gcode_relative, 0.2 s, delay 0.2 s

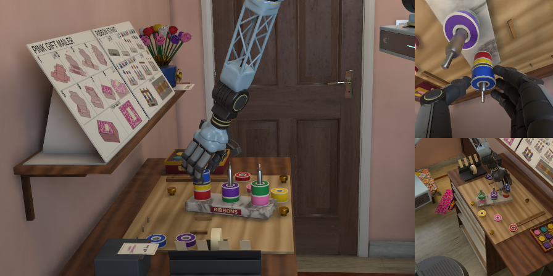R 761 -11 134, 33 -30 -90, 73 69 4, 50, tips 0 -39 176, 30 27 178, 0 34 179, -30 28 178. Camera 799 1703 680, -3 -97 -25, -100 5 -4

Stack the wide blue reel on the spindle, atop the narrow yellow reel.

G91 G1 X0.2 Y0.1 Z-0.5 A0.0 B0.0 C0.0 S47.5
M100 (thumb) 0.0 -4.7 0.7
M100 (middle) 0.0 5.5 0.8
